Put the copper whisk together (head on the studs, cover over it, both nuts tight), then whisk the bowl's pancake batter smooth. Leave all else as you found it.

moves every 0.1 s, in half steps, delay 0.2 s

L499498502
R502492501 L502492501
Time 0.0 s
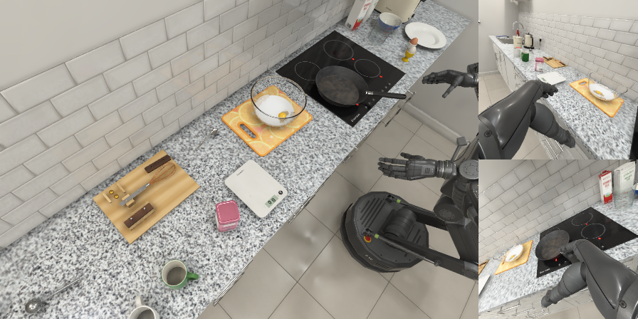C559 R735701477419548466466509594096t515488623i521606624m504606625r487607622l472604602e824714525 L661707384463563568592514537096t515512623i521394624m504394625r487393622l472396602e724696287

R503478499e492490498 L503478499e493490496
R504458499e491480495 L503460497e485476493
R503444497501500503500e492468491 L503444497501500503500e479464493
R503444499e497464491 L503444499e477458495
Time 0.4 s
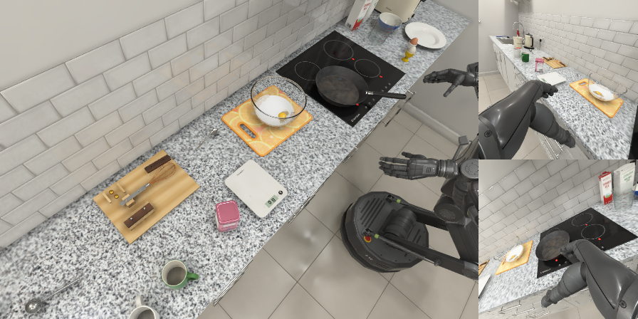C559 R736697477419547466466509593096t515488623i521606624m504606625r487607622l472604602e823712524 L661702384463563568592514538096t515512623i521394624m504394625r487393622l472396602e723694287

R500448500e501462490 L501446503e478456497
R499454504e503462490 L499452504e477458499
R499456504e503464490 L499456504e479460500
R498456506e503464490 L497456503e477462499
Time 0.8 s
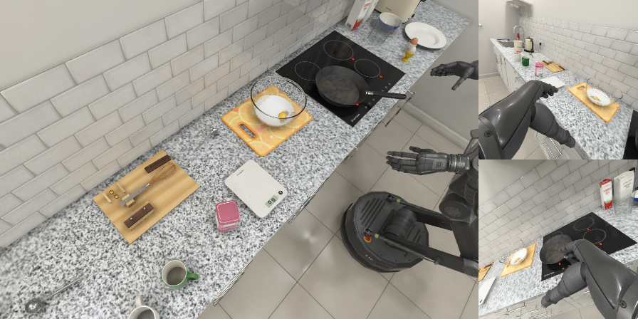C559 R736687476419547466466508594096t515488623i521606624m504606625r487607622l472604602e823705522 L662692384462562568592514538096t515512623i521394624m504394625r487393622l472396602e719686286

R497458503498500499500e505464491 L499458504499500497500e475464500
R496468505e507470492 L498466506e472470502
R496484505499500497500e504484495 L496482505e476486503
L496496505e485498502
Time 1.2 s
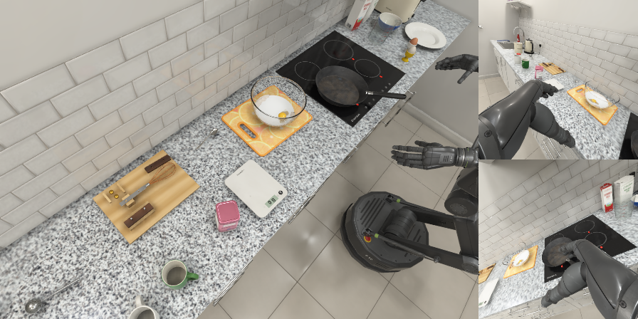C559 R736679476419547466466509593096t515488623i521606624m504606625r487607622l472604602e823698521 L662684384463563568592513538096t515512623i521394624m504394625r487393622l472396602e714679286

hold
hold
hold
hold
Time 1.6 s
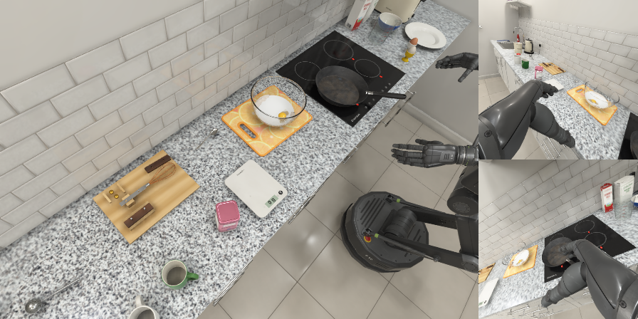C559 R735679477419548466466509593096t515488623i521606624m504606625r487607622l472604602e824697520 L661684384463563568592513538096t515512623i521394624m504394625r487393622l472396602e712679286

hold
B501503500
B503507501
B505511502
B506514503
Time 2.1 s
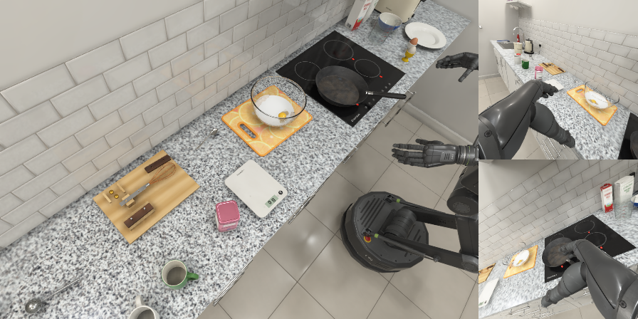C559 R735678477419547465466509593096t515488623i521606624m504606625r487607622l472604602e822697520 L661683384463563568592514538096t515512623i521394624m504394625r487393622l472396602e711679286

B507518503
B509523504
B511526504
B512530505
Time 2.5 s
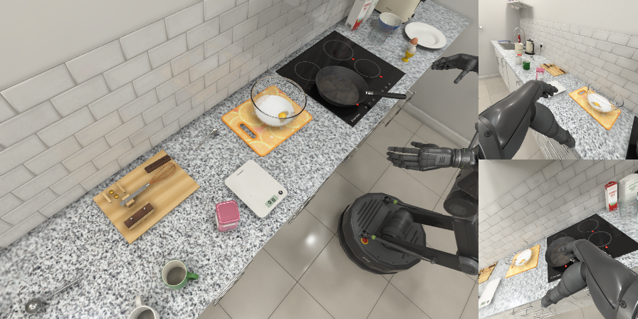C559 R727678473419548465465509593096t515488623i521606624m504606625r487607622l472604602e814697517 L653684379462563567591514539096t515512623i521394624m504394625r487393622l472396602e705679281

B514533506
B515537506
B517540507
B518544507
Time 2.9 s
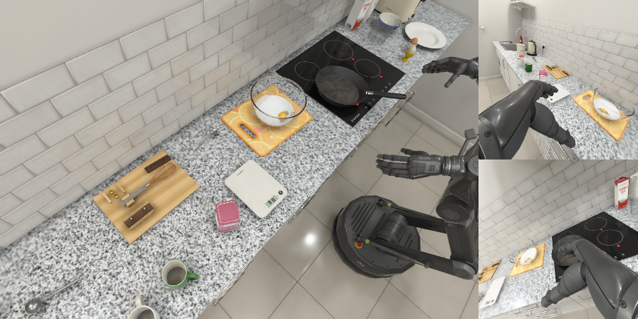C559 R712678465420548463463509593096t515488623i521606624m504606625r487607622l472604602e798697511 L640684371461563567591514540096t515512623i521394624m504394625r487393622l472396602e693679274

B519546508
B520549508
B521552509
B522556509
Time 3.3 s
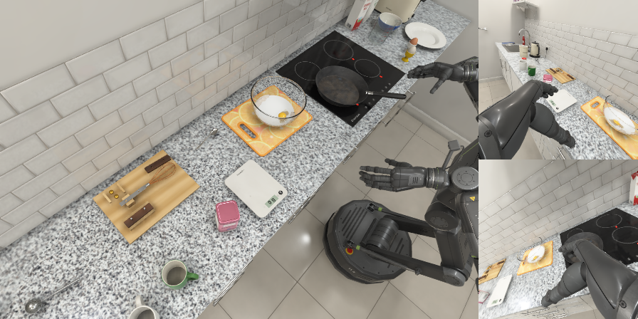C559 R691678454421548462461509592096t515488623i521606624m504606625r487607622l472604602e777697502 L622684358460563566590513542096t515512623i521394624m504394625r487393622l472396602e677679263

B523557510
B524560510
B525562510
B526564510
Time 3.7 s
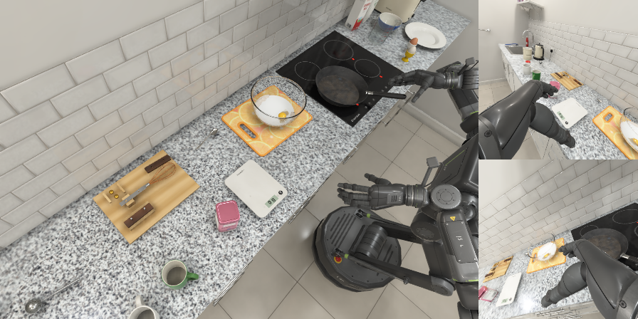C559 R666678440422548459459509591096t515488623i521606624m504606625r487607622l472604602e751697490 L599684342458563565588514545096t515512623i521394624m504394625r487393622l472396602e658679248

B527566511
B527567512
B528569512
B529570512
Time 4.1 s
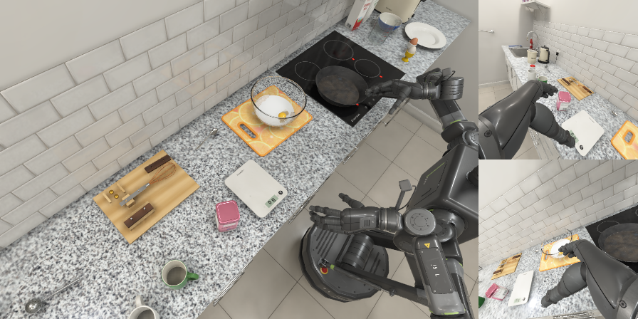C559 R638678423423548457456509589096t515488623i521606624m504606625r487607622l472604602e721697476 L574684323456563563587513547096t515512623i521394624m504394625r487393622l472396602e636679231

B529571512
B528571512
B529572512
B529572512
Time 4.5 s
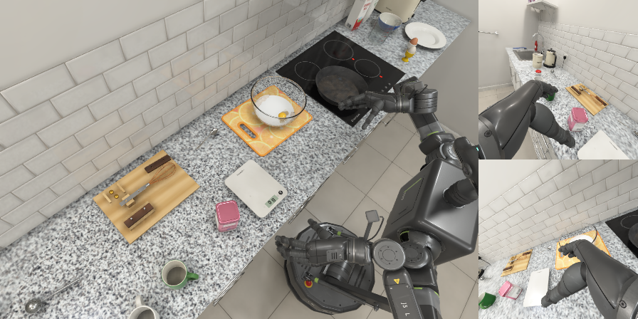C559 R607678403425548454453509588096t515488623i521606624m504606625r487607622l472604602e689697459 L547684301453563562585513550096t515512623i521394624m504394625r487393622l472396602e612679211

B529573512
B529572512
B529573512
B529571512
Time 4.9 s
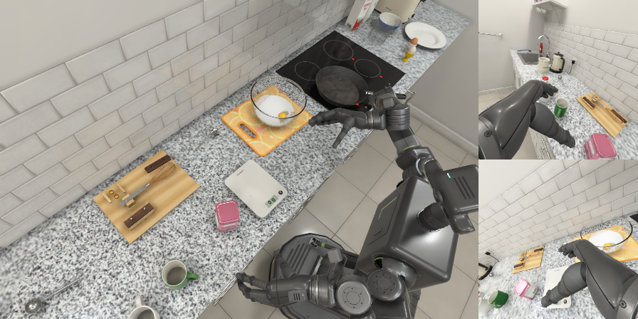C559 R578678382427548452449509586096t515488623i521606624m504606625r487607622l472604602e657697441 L522684278451563560583514553096t515512623i521394624m504394625r487393622l472396602e589679190

B529572512
B528569512
L501498503 B527568512
B527566511
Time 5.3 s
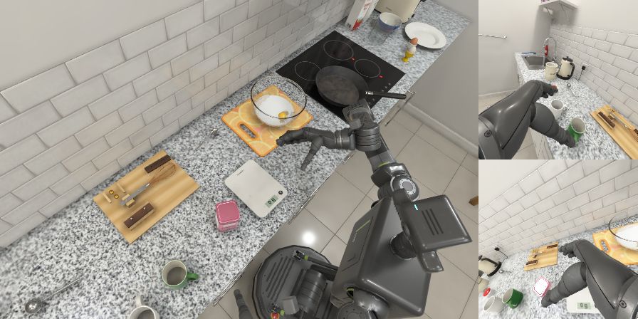C559 R549678360428548449446509584096t515488623i521606624m504606625r487607622l472604602e626697422 L496684254449563558581513556096t515512623i521394624m504394625r487393622l472396602e567679169

B527566511
B526563510
B525561510
B524559510
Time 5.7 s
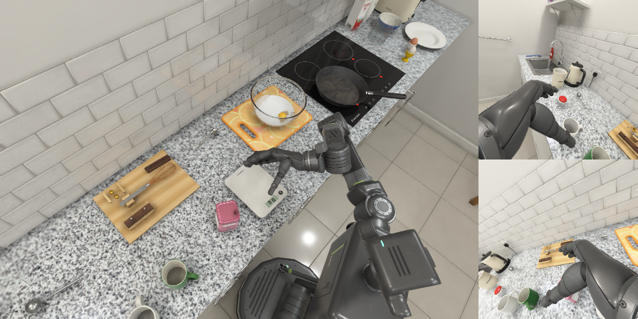C559 R523678339430548447444509582096t515488623i521606624m504606625r487607622l472604602e598697404 L474684231447563557580513559096t515512623i521394624m504394625r487393622l472396602e548679149

B523557510
B522555509
B521552509
B520549508
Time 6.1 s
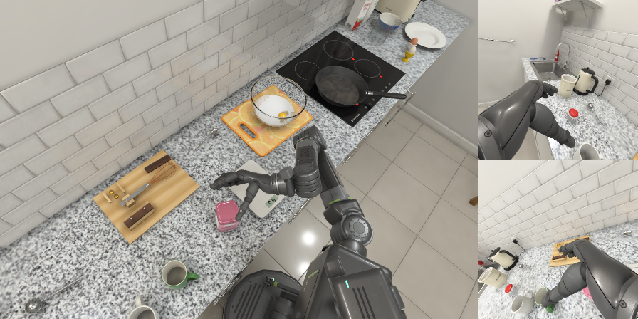C559 R501678321432548445441509581096t515488623i521606624m504606625r487607622l472604602e575697387 L456684211446563555578513561096t515512623i521394624m504394625r487393622l472396602e531679131

B519546508
B517543507
B516539507
B515536506
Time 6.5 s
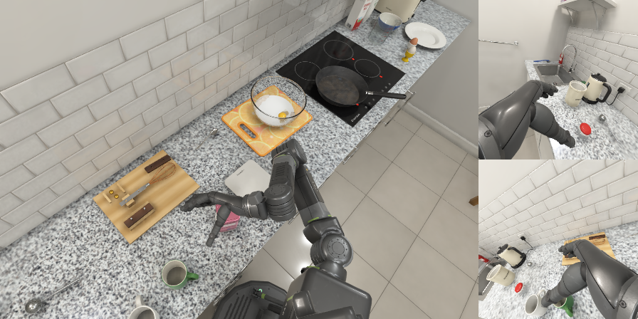C559 R484678304433548443440509579096t515488623i521606624m504606625r487607622l472604602e556697372 L440684194445563554576513563096t515512623i521394624m504394625r487393622l472396602e519679116

B514532505
B512529505
B510525504
B508522504
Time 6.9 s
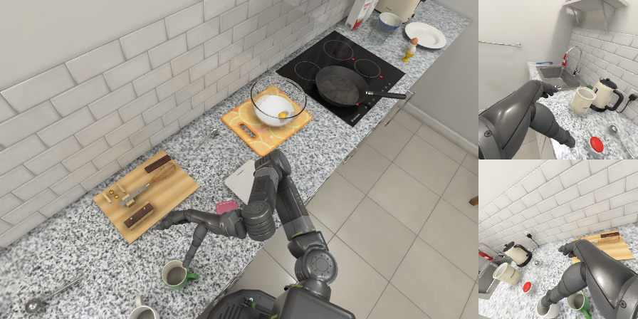C559 R472678293434548442438509578096t515488623i521606624m504606625r487607622l472604602e543697362 L430684182444563553575513564096t515512623i521394624m504394625r487393622l472396602e509679105

B507517503
B506513503
B504509501
B502506501
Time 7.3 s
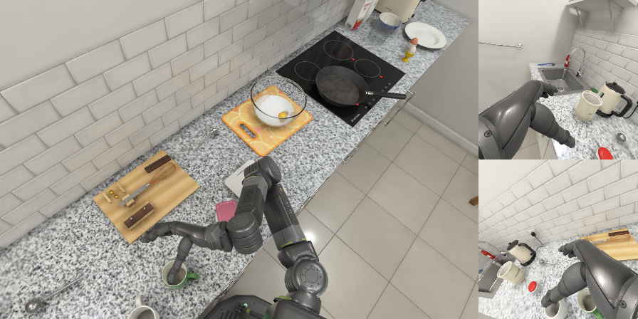C559 R465678286434548442438509578096t515488623i521606624m504606625r487607622l472604602e535697356 L425684175443563553575513565096t515512623i521394624m504394625r487393622l472396602e504679099

hold
hold
hold
hold
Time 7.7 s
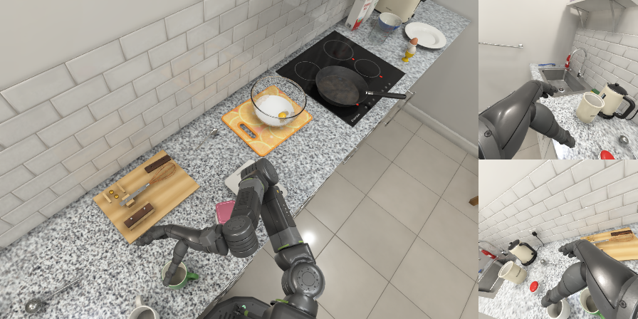C559 R464678285435548441437509577096t515488623i521606624m504606625r487607622l472604602e534697355 L424684174443563552575513565096t515512623i521394624m504394625r487393622l472396602e504679097

hold
hold
B500500507
B500500521
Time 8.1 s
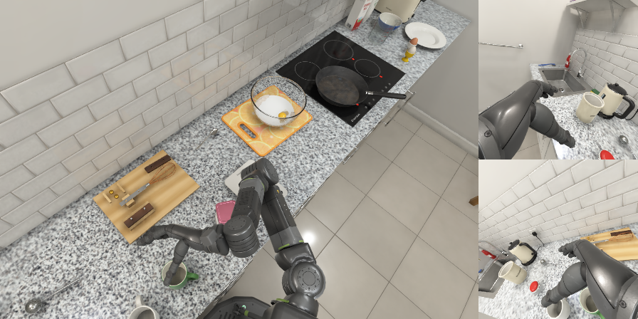C559 R464678285435548441437509577096t515488623i521606624m504606625r487607622l472604602e534697355 L424684174443563552575513565096t515512623i521394624m504394625r487393622l472396602e504679097

B500500535
B500500537
B500500525
hold
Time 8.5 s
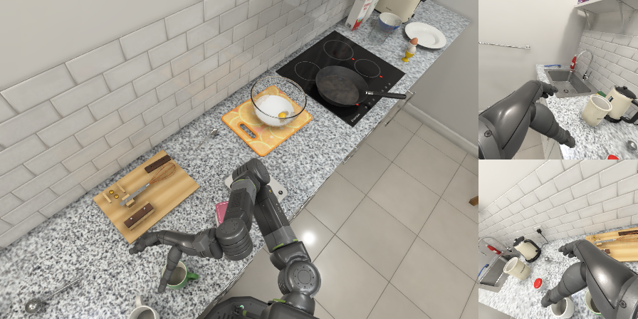C559 R459678279440548436431509572096t515488623i521606624m504606625r487607622l472604602e523697354 L428684164439563547569513571096t515512623i521394624m504394625r487393622l472396602e514679095

hold
hold
hold
hold
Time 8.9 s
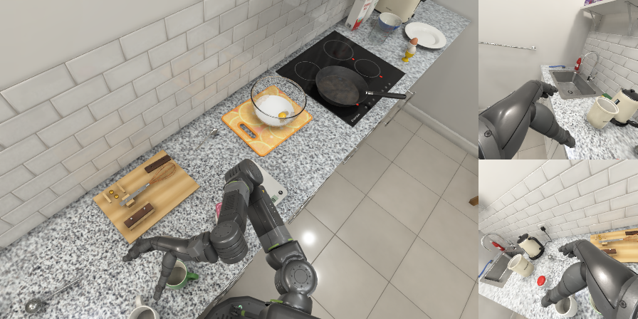C559 R459678277441548435430509571096t515488623i521606624m504606625r487607622l472604602e521697353 L429684162438563547568513572096t515512623i521394624m504394625r487393622l472396602e516679094

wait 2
Ri501500500r500492501l500499501
Ri502500500m501500500r500462496l502480507
Rm502500500r502438471l505448498
Ri502500500m502500500r503449450l507439471
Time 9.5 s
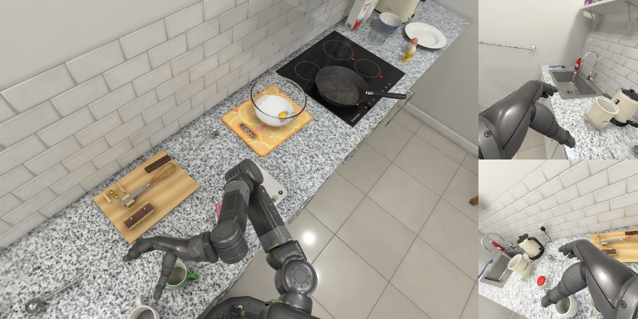C559 R459678277441548435430509571096t515488623i522605624m504606625r487591623l472598605e521697353 L429684162438563547568513572096t515512623i521394624m504394625r487393622l472396602e516679094

Rr503476452l505461452
Rl502488465
Rr500500492l500501484
Rr500500498l500501496
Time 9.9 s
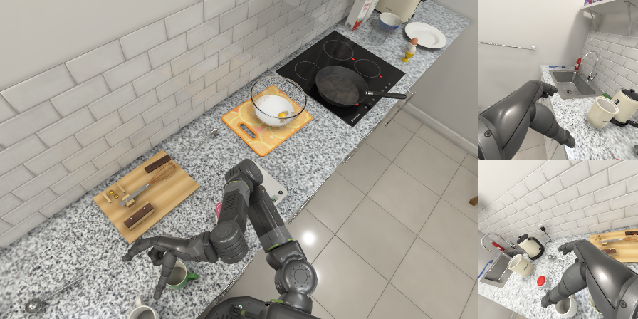C559 R459678277441548435430509571096t515488623i524605624m506606625r490540568l479538565e521697353 L429684162438563547568513572096t515512623i521394624m504394625r487393622l472396602e516679094

Rl500501497
R501502498496498499500
R501506490491496495500e502500501
R502510480484492491500e507498504
R505510472475488486500e511498506
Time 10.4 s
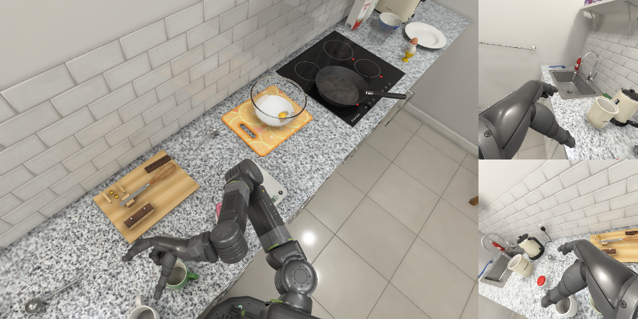C559 R459679277441547434430511570096t515488623i524605624m506606625r490540566l478539560e521698353 L429684162438563547568513572096t515512623i521394624m504394625r487393622l472396602e516679094

R509512465468486482500e513498506
R513512458459484477500e515500507
R517512453451482470500e518500508
R522506450440482464500e522504509
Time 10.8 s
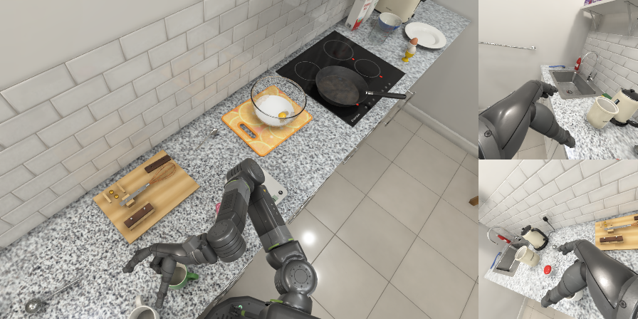C559 R461681270451540423427529561096t515488623i524605624m506606625r490540566l478539560e523697354 L429684162438563547568513572096t515512623i521394624m504394625r487393622l472396602e516679094

R524498451432484457500e526500510
R525486453423488453500e528502511
R523470461414492446500e529500509
R518456470406496439500e531500510
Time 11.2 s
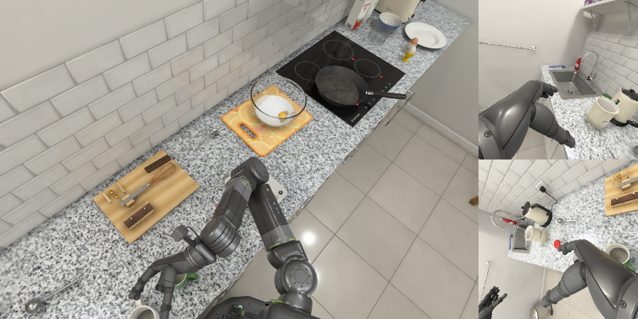C559 R465681260468515407434567534096t515488623i524605624m506606625r490540566l478539560e528697356 L429684162438563547568513572096t515512623i521394624m504394625r487393622l472396602e516679094

R507442485398500430500e532498510
R490432505391504426500e534502511
R472422529386508422500e536504511
R453424556380514420500e539504510
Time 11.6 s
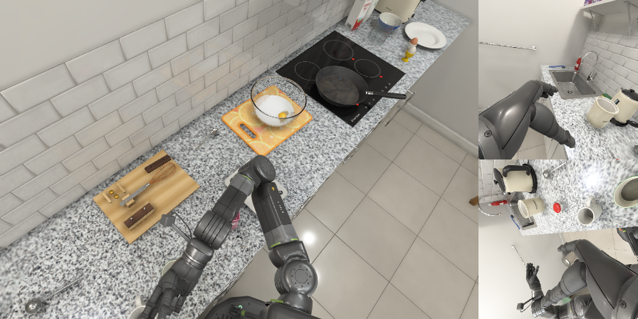C559 R468670254465469411469593480096t515488623i524605624m506606625r490540566l478539560e534697358 L429684162438563547568513572096t515512623i521394624m504394625r487393622l472396602e516679094

R438432583379518418500e537504508
R423448610375522417500e539504508
R414468634373526418500
R409494656374532420500
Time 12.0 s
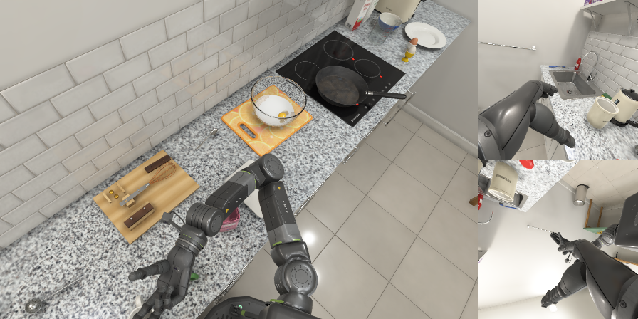C559 R458655267432442455507556417096t515488623i524605624m506606625r490540566l478539560e541697360 L429684162438563547568513572096t515512623i521394624m504394625r487393622l472396602e516679094

R413522668375536425500
R424550673377540430500
R438580676380544435500
R459600670386546441500e535502503
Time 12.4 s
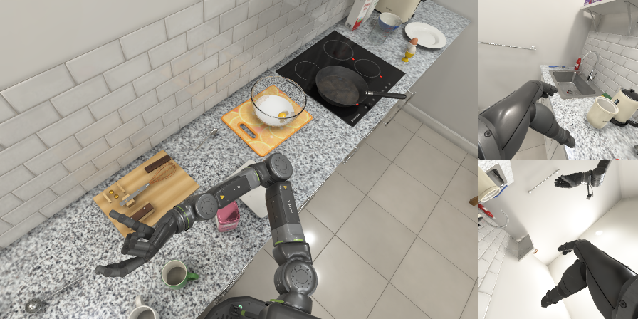C559 R440656299404474512495473404096t515488623i524605624m506606625r490540566l478539560e548698361 L429684162438563547568513572096t515512623i521394624m504394625r487393622l472396602e516679094

R479616659393548445500e534498500
R499622642402550450500e533498502
R513626624411552455500e527502500
R526624603420550460500e523504501
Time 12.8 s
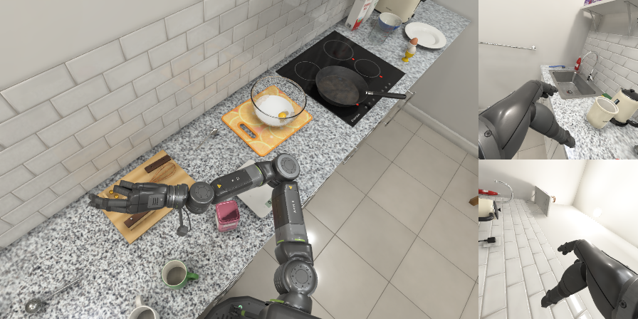C559 R433678332414533539451427453096t515488623i524605624m506606625r490540566l478539560e554698361 L429684162438563546568514572096t515512623i521394624m504394625r487393622l472396602e516679094

R534612584432546464500e521500500
R542602568441542469500
R540582552452538474500
R537570537461532477500
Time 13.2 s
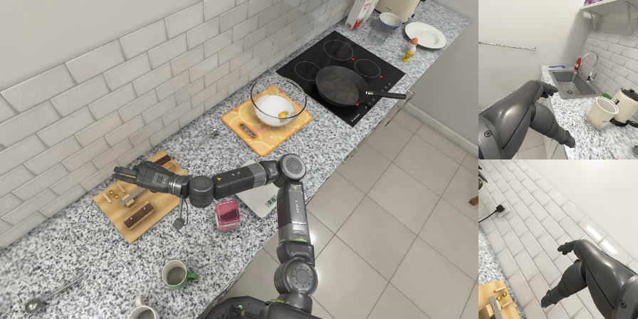C559 R439703351440572534426434511096t515488623i524605624m506606625r490540566l478539560e559699361 L429684163438563547568513572096t515512623i521394624m504394625r487393622l472396602e516679094

R530552526472524483500
R520534517481516488500
R510518509490508493500
R503506503
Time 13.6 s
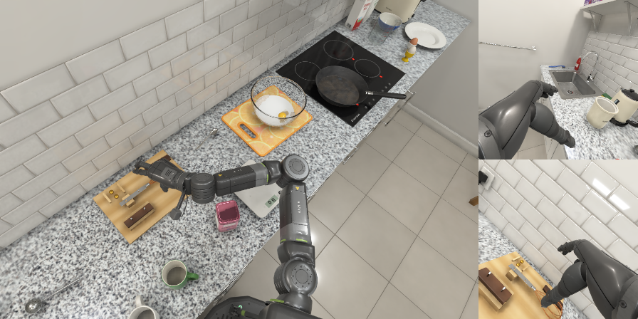C559 R447716358457587525424450541096t515488623i524605624m506606625r490540566l478539560e561700361 L429684163438563547568514572096t515512623i521394624m504394625r487393622l472396602e516679094

hold
hold
hold
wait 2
R496500501
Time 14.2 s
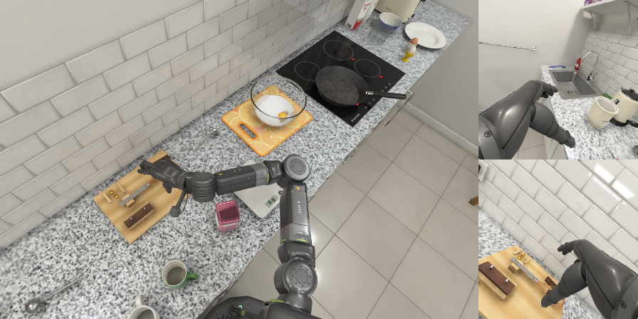C559 R448718358459588523423453544096t515488623i524605624m506606625r490540566l478539560e561700361 L429684163438563546568514572096t515512623i521394624m504394625r487393622l472396602e516679094

R496498501
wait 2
Lt502499500i500499499
Lt527482502i501494497m500494499r500498500
Lt554452492i503477488m500480496r499489496l498497498
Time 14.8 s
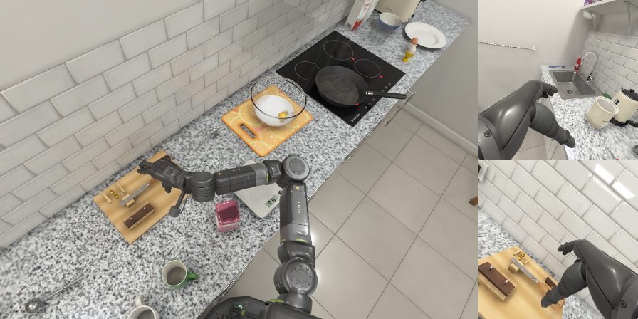C559 R448717358459588523423453544096t515488623i524605624m506606625r490540566l478539560e561700361 L429684163438563546568514572096t515512623i521394624m504394625r487393622l472396602e516679094

Lt555425473i504470481m500467488r497476488l495493495
Lt522413456i504474480m500467484r496474484l491486489
Lt487431460m500479486r496475481l491485486
Lt477461477m500490491
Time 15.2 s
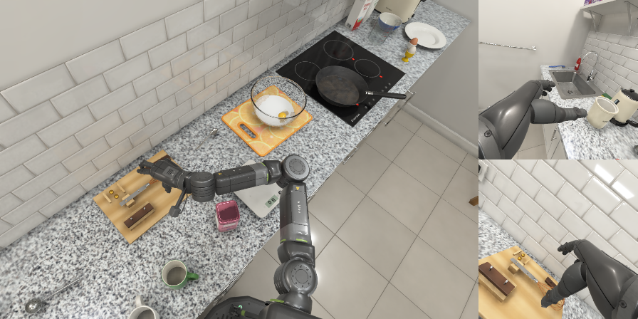C559 R448717358459588523423453544096t515488623i524605624m506606625r490540566l478539560e561700361 L429684163438563547568513572070t578451607i525368609m504366617r485375614l469393600e516679094

Lt490488492i500501501m501495494
Lt496503503i495518515m500512509r500503503l498498497
Lt494517511i491549527m499558521r502539522l500513509
Lt485531512i491576522m501595495r505586509l507552512
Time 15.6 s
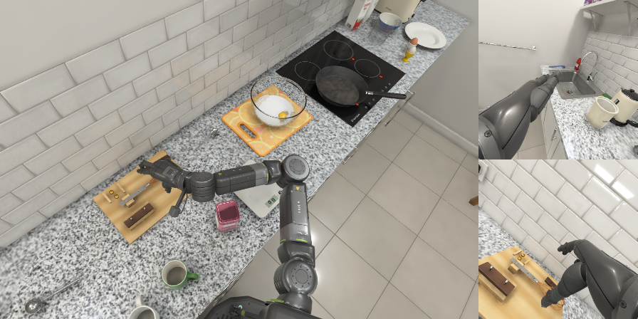C559 R448717358459588523423453544096t515488623i524605624m506606625r490540566l478539560e561700361 L429684163438563547568513572029t561399576i526361602m504350605r482356598l462382591e516679094

Lt474541504i497571507m502583459r507591471l515574485
Lt471539496i501542498m501543454r505557447l513559457
Lt479526493i501515497m501511476r503518464l512522458
Lt488513495i500504499m501502493r501503489
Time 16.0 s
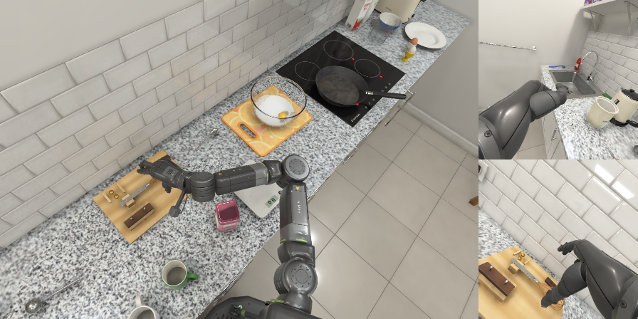C559 R448717358459588523423453544096t515488623i524605624m506606625r490540566l478539560e561700361 L429684163438563547568513572000t539436587i517443627m505452591r489453593l470453591e516679094

Lt495503497i500502499m500500495r500500495
Lt498501498i500503499
L496500501500502500500t499501499
L491500503501504498500
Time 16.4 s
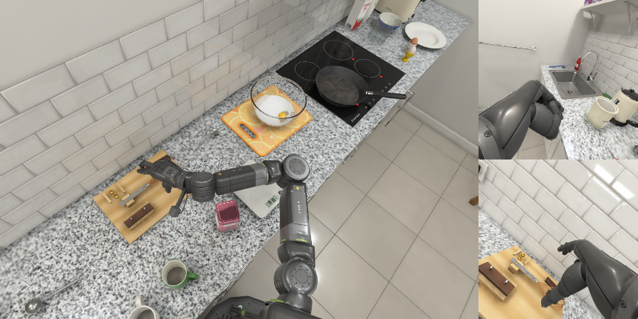C559 R448717358459588523423453544096t515488623i524605624m506606625r490540566l478539560e561700361 L429684163438563546568514572000t522455581i517452625m506456576r490460568l478462560e516679094

L481502507503508497500r500500499e483514495
L474504511503512497500e470524495
L464506514503518497500e459536496
L457510518504522495500e453544496
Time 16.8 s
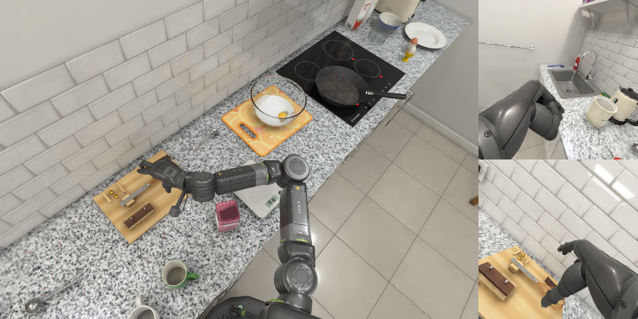C559 R448717358459588523423453544096t515488623i524605624m506606625r490540566l478539560e561699361 L428684163441564549571512570000t522456580i517453624m506456575r490460566l478462560e513681094

L449512524506526495500e443550501
L444516533505530497500e432554508
L437518541503534499500e425558512
L431522552503536499500e416558520
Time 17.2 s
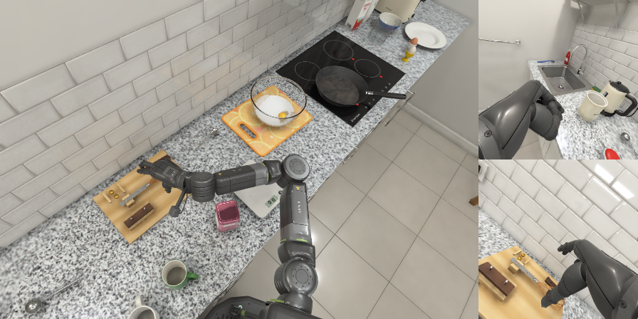C559 R448717358459588523423453544096t515488623i524605624m506606625r490540566l478539560e561699361 L420686167451564560581508558000t521456580i517453624m506456575r490460566l478462560e502691094

L427526565502540501500e407560529
L427530580499542504500e403556541
L426532594495544509500e402548553
L430534610492546512500e400544563
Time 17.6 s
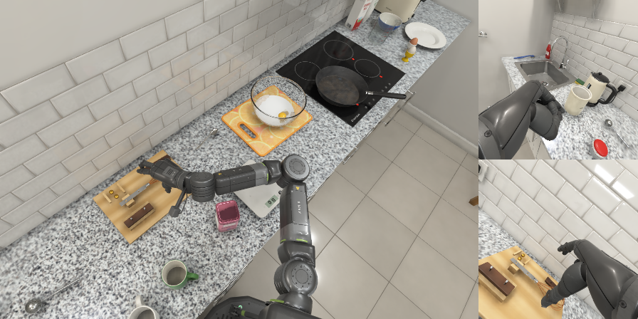C559 R448717358459588523423453544096t515488623i524605624m506606625r490540566l478539560e561699361 L407691179468563571593507536000t521456580i517453624m506456575r490460566l478462560e485702099

L436536624491546514500e401540574
L441538639488548517500e401532586
L451538650487546521500e407524594
L463536658483546526500e413514603
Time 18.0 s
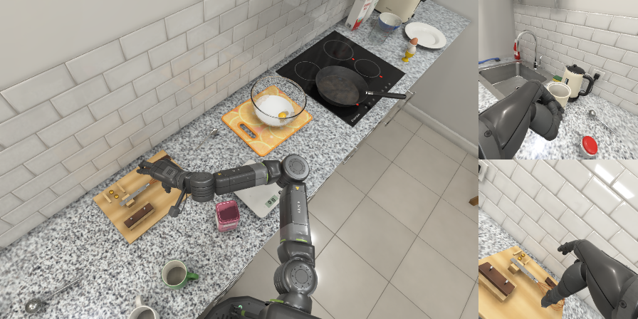C559 R447718358459588523423453544096t515488623i524605624m506606625r490540566l478539560e561699361 L394698200486565574599515505000t521456580i517453624m506456575r490460566l478462560e465710113

L474536664482544530500e421506609
L486532665480544531500e431500612
L495530662479540533500e441490614
R503500499 L505528657478538535500e452488613
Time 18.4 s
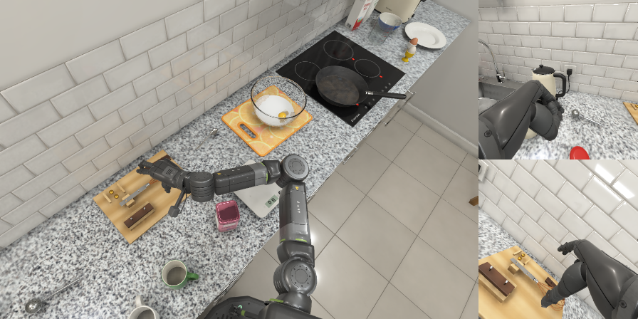C559 R447718358459588523423453544096t515488623i524605624m506606625r490540566l478539560e561699361 L387706231497572569591530472000t521456580i517453624m506456575r490460566l478462560e449712134

L512524647480536538500e462480608
L520520636480534538500e472480602
L522518622482530538500e478476596
L523516608482526536500e485476588
